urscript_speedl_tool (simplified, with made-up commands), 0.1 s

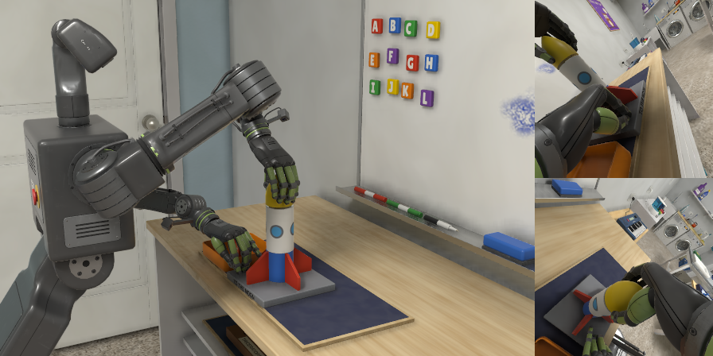R 26 407 1411, 1 100 -1, 63 -1 -78, 58, tips 14 10 125, 21 83 125, 4 83 126, -12 76 122, -27 78 109. L -79 603 1437, 37 86 -34, -62 51 60, 0, tips 14 -47 122, 22 -53 127, 4 -51 125, -12 -47 122, -28 -90 109. Base. Camera 643, 0 25 97, 100 1 0

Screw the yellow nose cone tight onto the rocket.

right: speedl(in_tool([0.005, 0.000, 0.000, 0.07, -0.08, 2.11]), a=5)
right: rq_move(139)
right: set_thumb([0.000, 0.000, 0.000])
right: set_index([0.000, 0.000, 0.000])
right: set_middle([0.000, 0.000, 0.000])
right: set_ring([0.000, 0.000, 0.000])
right: set_little([0.000, 0.000, 0.000])
left: speedl(in_tool([0.000, 0.000, 0.000, 0.00, 0.00, 0.00]), a=5)
left: rq_move(253)
left: set_thumb([-0.010, 0.018, -0.001])
left: set_index([0.000, 0.016, -0.009])
left: set_middle([0.000, 0.000, 0.000])
left: set_ring([0.000, 0.045, -0.001])
left: set_little([0.000, 0.000, 0.000])
set_base([0.000, 0.000, 0.00])
